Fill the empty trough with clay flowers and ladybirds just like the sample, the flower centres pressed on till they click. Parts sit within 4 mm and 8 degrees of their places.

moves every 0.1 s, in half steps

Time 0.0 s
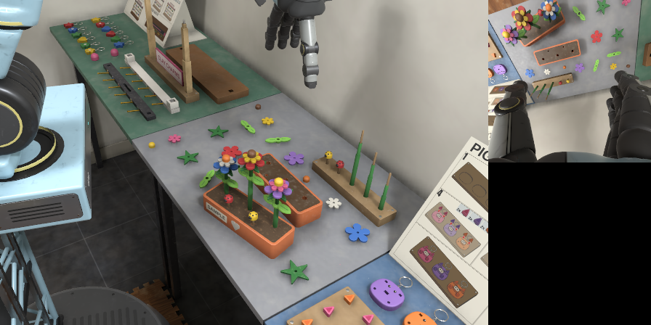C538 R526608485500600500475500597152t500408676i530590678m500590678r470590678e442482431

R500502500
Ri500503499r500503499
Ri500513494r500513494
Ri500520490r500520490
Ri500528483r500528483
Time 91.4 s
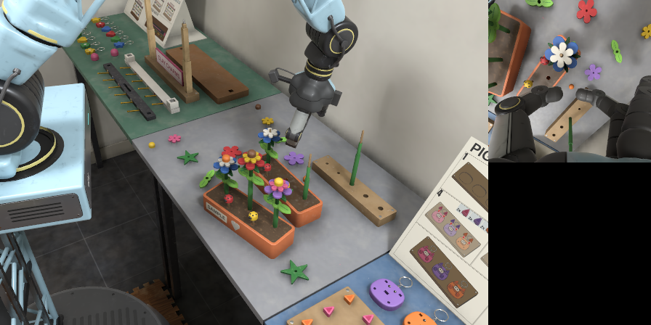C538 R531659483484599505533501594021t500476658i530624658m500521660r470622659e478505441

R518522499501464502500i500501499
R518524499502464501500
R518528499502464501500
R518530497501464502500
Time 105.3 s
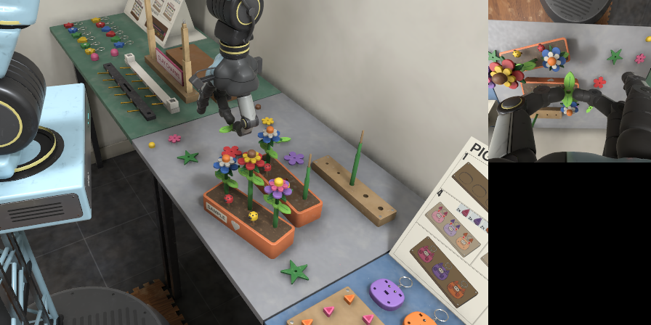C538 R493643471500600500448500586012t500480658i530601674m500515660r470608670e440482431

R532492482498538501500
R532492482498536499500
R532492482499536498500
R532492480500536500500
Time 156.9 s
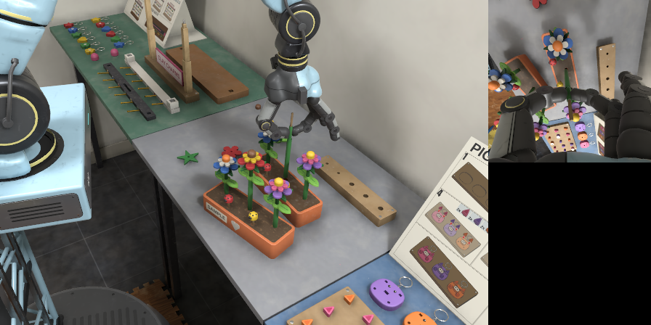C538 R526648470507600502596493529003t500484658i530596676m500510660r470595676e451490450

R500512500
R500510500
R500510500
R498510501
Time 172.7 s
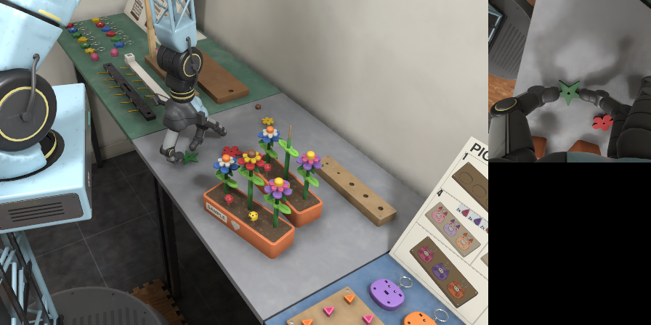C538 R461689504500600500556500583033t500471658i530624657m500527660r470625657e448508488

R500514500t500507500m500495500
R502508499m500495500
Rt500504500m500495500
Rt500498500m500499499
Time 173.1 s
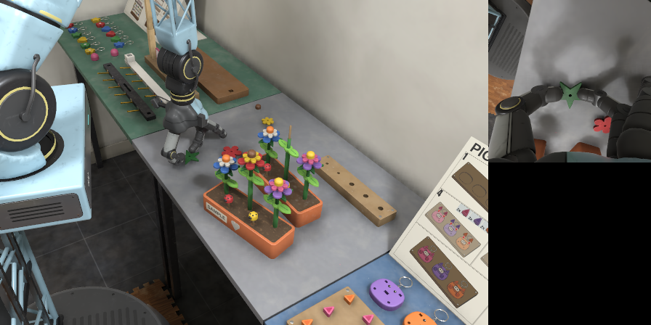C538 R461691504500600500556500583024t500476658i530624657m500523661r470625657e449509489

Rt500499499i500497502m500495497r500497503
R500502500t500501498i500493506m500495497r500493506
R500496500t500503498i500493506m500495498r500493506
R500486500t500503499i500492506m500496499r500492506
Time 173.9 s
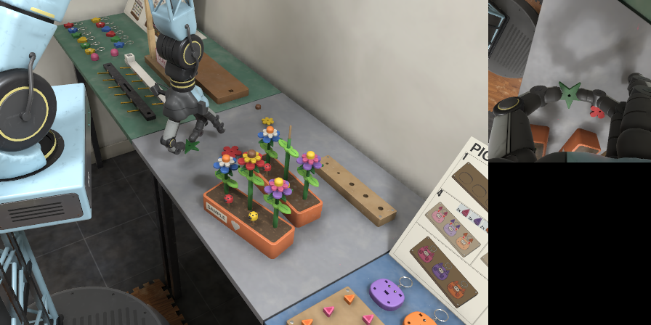C538 R462679503500600500557500582024t500475658i530608670m500522660r470608669e443502482

R535414479500512500500
R550418472500516500500i500496502r500493504
R566430464501520502500
R575440459499524502500
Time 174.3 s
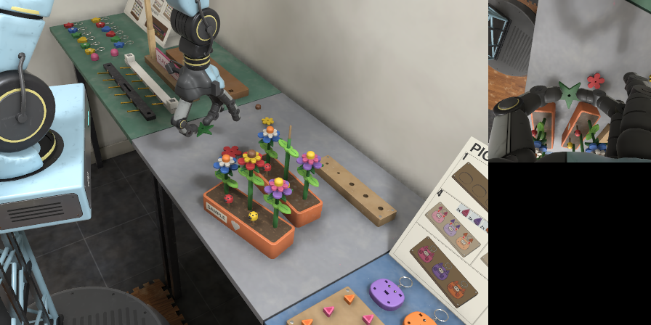C538 R474662497500600501567499574024t500474658i530603672m500522660r470601673e438490465

R581448455498526501500i500497502
R581452455499526498500
R580452453500526500500
R582452455498526501500
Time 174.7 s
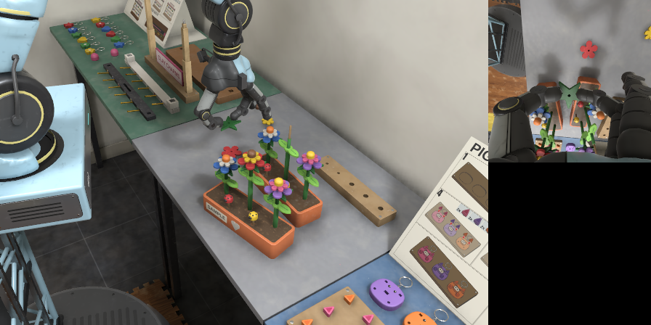C538 R491651487500600501580500559024t500474658i530601674m500522660r470601674e438486455

R581450455498526501500
R579450456499526498500t500504498i500501499
R581450455499528498500
R581452455500526500500
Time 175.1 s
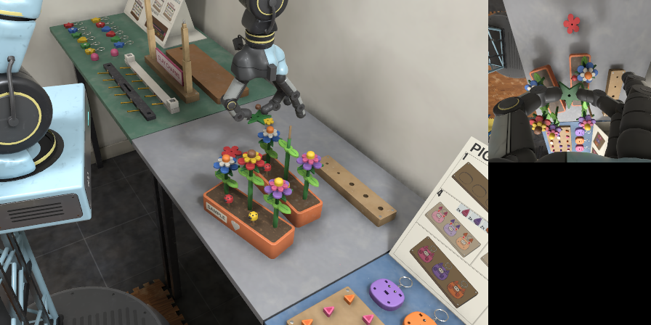C538 R508639477500600501591500542024t500475658i530601673m500522660r470601674e438484449

R581454455498526501500i500499500
R577458456498524499500e502500491
R563482465499520498500e511504501
R546508474500516500500e520510504
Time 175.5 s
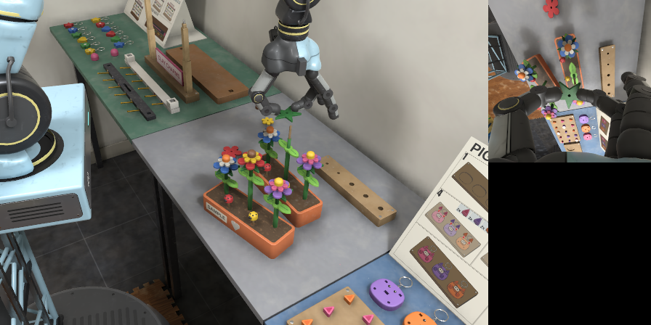C538 R523633469500600500596500527024t500475658i530600674m500522660r470600674e441485447

R528522483
R511524495
R501514502499500498500
hold
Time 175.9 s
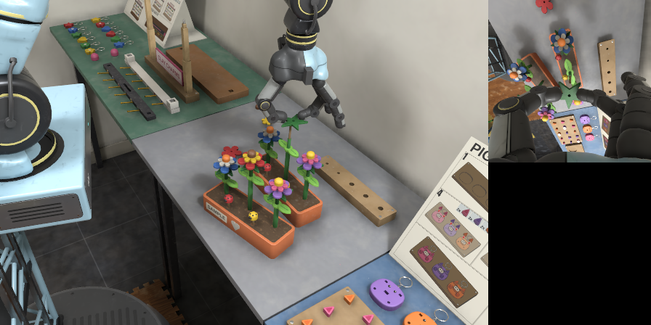C538 R525636468500600500597500524024t500475658i530600674m500522660r470600674e445487449

hold
hold
R498506509501502502500
R496506516503502503500
R497506518503502503500
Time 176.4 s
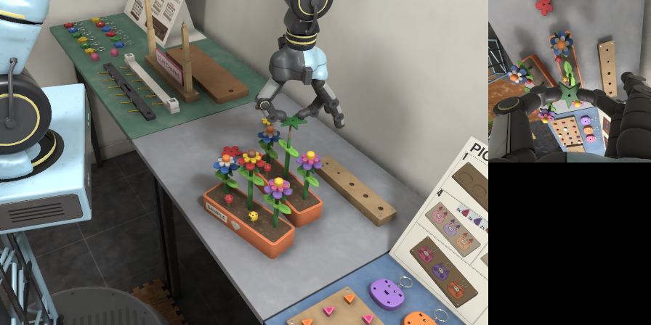C538 R525636469499600501597501523024t500475658i530600674m500522660r470600674e446488449

R498506513503502503500
R498510509
R501512502
R500510500
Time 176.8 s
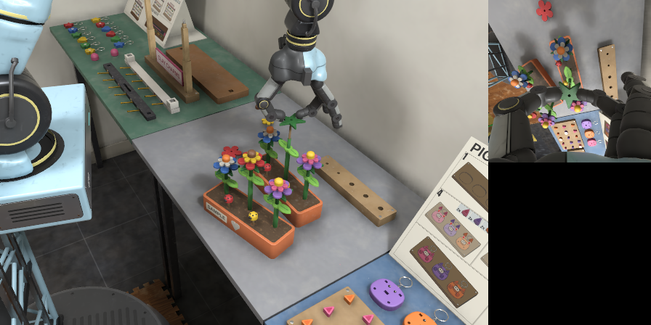C538 R525638471497600502597502523024t500475658i530600674m500522660r470600674e447489450

R500510500
R500512500
R500512500
R500510500
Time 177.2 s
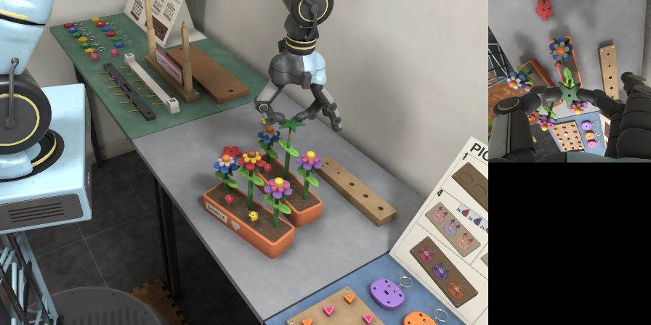C538 R525640471497600502597502523024t500475658i530600674m500522660r470600674e448489450

R500512500
R500522500
R499532498
R499534498
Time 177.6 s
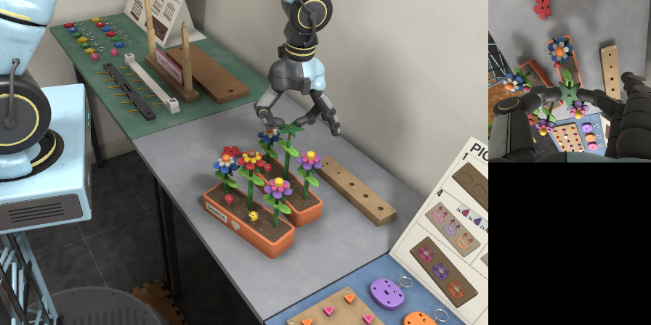C538 R525644471497600502597502522024t500475658i530600674m500522660r470600674e451491452

R500528500
R498518501
hold
hold
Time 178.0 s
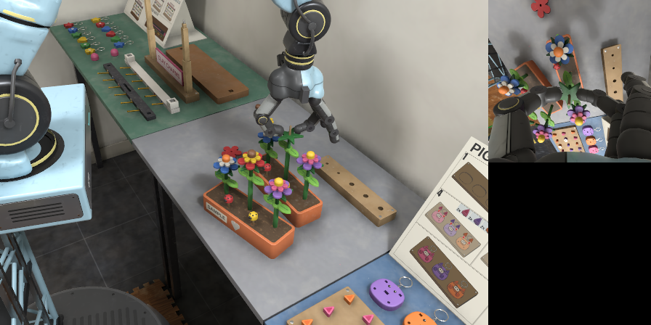C538 R524648471497600502597502523024t500475658i530600674m500522660r470600674e453492453

hold
R502504499t500503499m500497499
Rt500501500m500499500
Rt500499500m500501500
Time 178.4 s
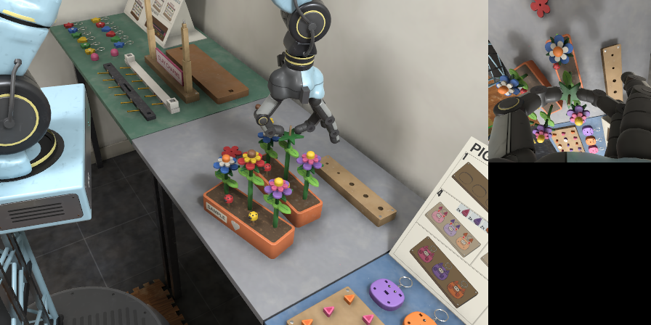C538 R525648471497600502597502523024t500475658i530600674m500522660r470600674e454492453

hold
R500500500t500498500m500501500
R500498500t500496500i500510494m500504500r500510494
R500488500i500515491m500504500r500516490
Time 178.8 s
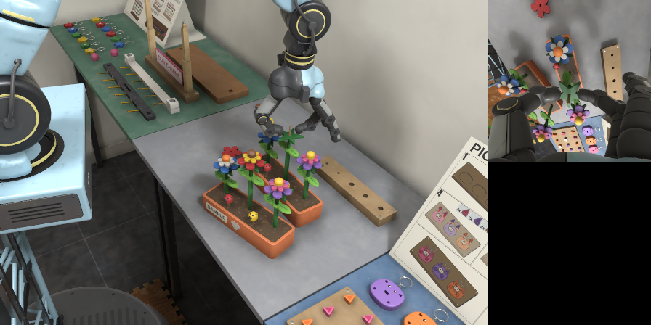C538 R525647471497600502597502523029t500472658i530605671m500525660r470605671e453492453

R498476501i500516490r500516489
R488458510500498500500t500499500i500513491r500514490
R476452524500496500500i500510492r500509493
R457482546498492501500t500497500i500507494m500504499r500506495
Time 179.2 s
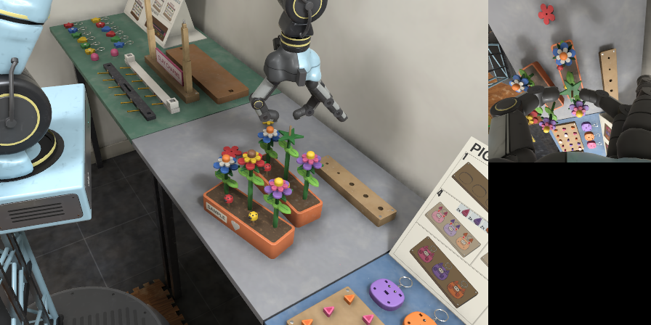C538 R522639474498600502597502524033t500471658i530620661m500527660r470622659e447488450

R442526565498490501500t500493500m500507499r500502498
R436556573498488499500t500492502i500502498m500508501r500504497
R434562572499488498500
R436562571499488498500r500502498
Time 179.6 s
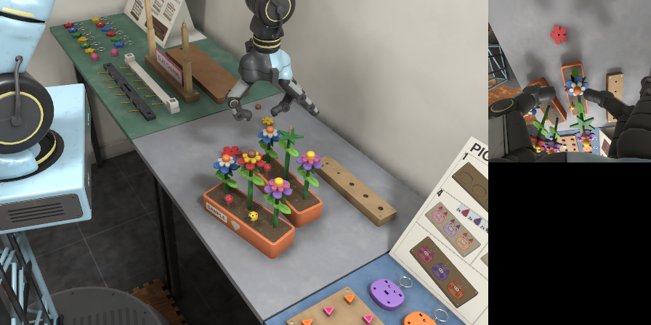C538 R508649490498600501595501533048t500463659i530624657m500535661r470624657e445490458

R437564569499488498500i500501500r500501499
R439568568499488498500
R442572563501490498500
R451584552502492499500
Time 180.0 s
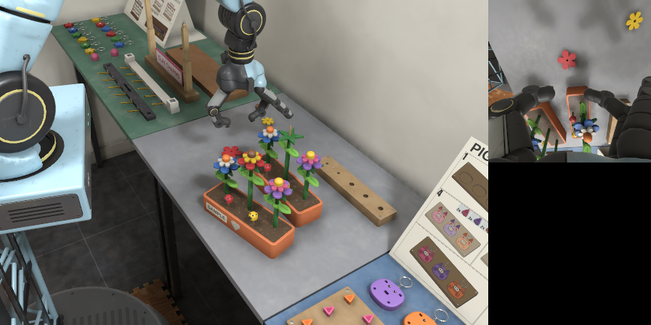C538 R495664504500600500592500540049t500463659i530625657m500535661r470625657e446496470

R464592540500494500500
R478590523
R487578512502498499500
R495554504
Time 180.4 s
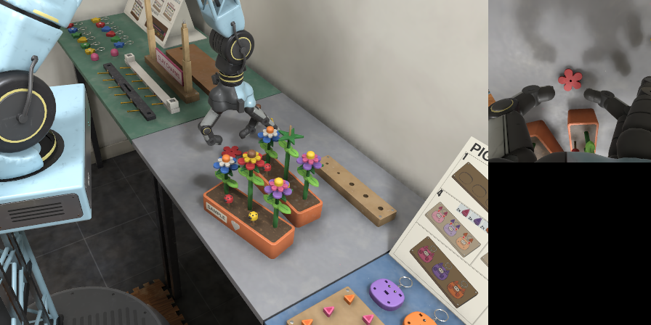C538 R491680509500600499591500542049t500463659i530625657m500535661r470625657e453507482

R500532500
R499516498
hold
hold
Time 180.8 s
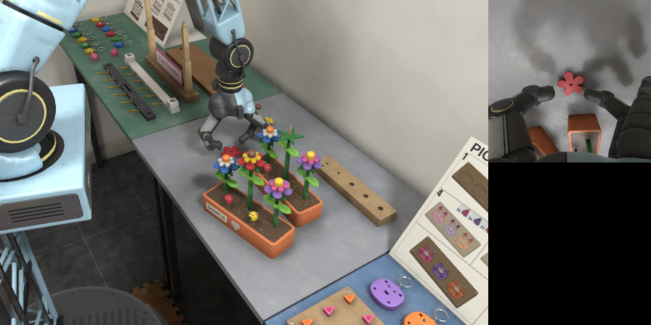C538 R491684509500600500591500543049t500463659i530625657m500535661r470625657e456510484

hold
R502516501
R502530501
R502534501
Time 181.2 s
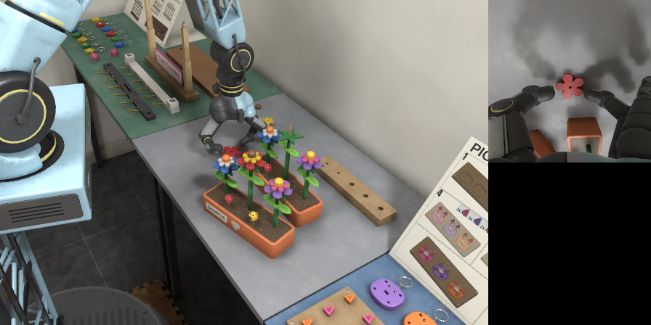C538 R491688509500600500591500543049t500463659i530625657m500535661r470625657e457512485

R501526502t500502498m500498499
R500516500t500505498m500495499
R500510500
Rm500496500
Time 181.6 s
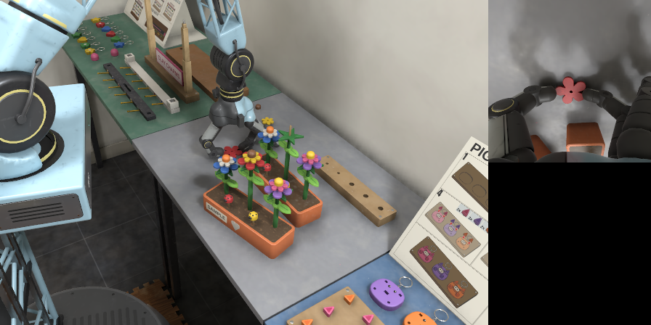C538 R491691509500600500590500543044t500465658i530625657m500532660r470625657e460514486

R500500500t500498501m500498499
R500496500t500500501i500498502m500495498r500496503
R500488500t500501500i500493506m500494498r500493506
R500474500t500502499i500492507r500493506
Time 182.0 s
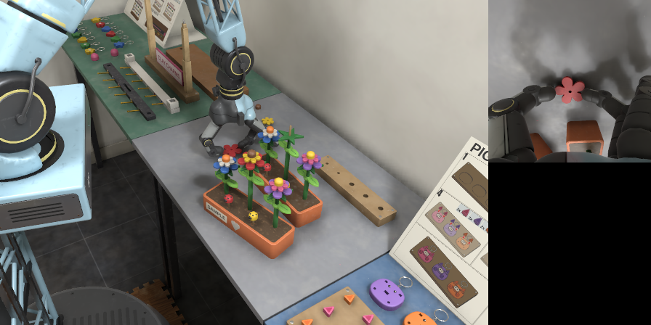C538 R491689509500600500590500543044t500464659i530622659m500531660r470621660e459513486

R500458500t500503498i500492507m500496499r500492506
R500434500i500493506r500492506e444444473
R499412498r500492506e432432462
R505400494500498500500i500496503r500492505
